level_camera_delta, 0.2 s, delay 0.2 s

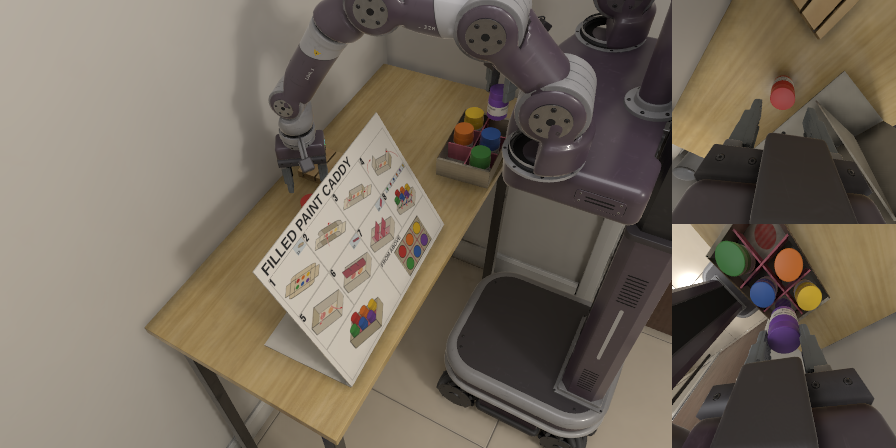R 288 814 1071, 0 100 0, -53 1 85, 43. L -146 845 853, 0 100 1, 100 0 4, 60. Base. Camera 969, -8 75 65, 99 10 0

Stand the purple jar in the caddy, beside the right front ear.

R505499501500500500490 L500500500500500500500 B500500500
